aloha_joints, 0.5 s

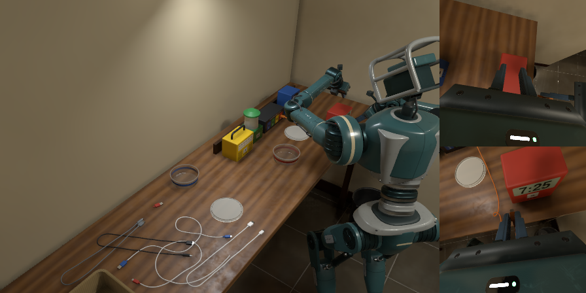R joints 62 52 -69 120 -122 60 26, 488 -115 101, 49 43 -76, 66 -75 0, 11. L joints 81 12 -70 74 -110 63 9, 613 -67 189, 43 -51 -75, -77 -64 0, 28. Torso joints 340. Base. Camera -979 845 1087, 80 -14 -58, -17 -98 0
[1.416, 0.214, -1.225, 1.288, -1.916, 1.107, 0.156, 0.25, 1.088, 0.911, -1.198, 2.091, -2.126, 1.041, 0.448, 0.10, 0.340, 0.000, 0.000, 0.000]

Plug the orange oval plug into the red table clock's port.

[1.319, 0.175, -1.276, 1.212, -1.979, 0.989, 0.123, 0.25, 1.047, 0.862, -1.233, 1.801, -2.046, 0.871, 0.196, 0.00, 0.340, 0.000, 0.000, 0.000]
